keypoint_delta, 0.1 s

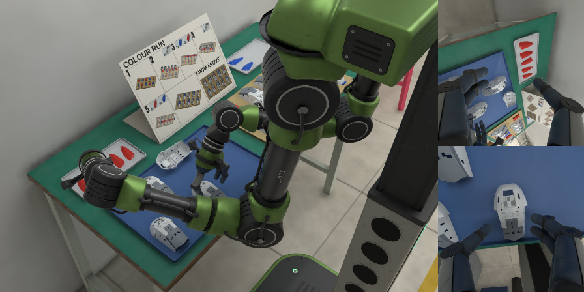R -26 994 838, 0 100 0, 67 0 74, 64, tips 0 -41 145, 12 40 147, -12 40 147. L -310 869 753, -17 87 47, -46 -49 74, 75, tips 0 47 145, 12 -46 147, -12 -46 146. Base. Camera 1050, 0 70 71, 100 0 0

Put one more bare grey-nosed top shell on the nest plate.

R502528501496499497504499502t500500500i500501500m500500500 L500500500498498503502502497t500500500i500499500m500500500 B500500500
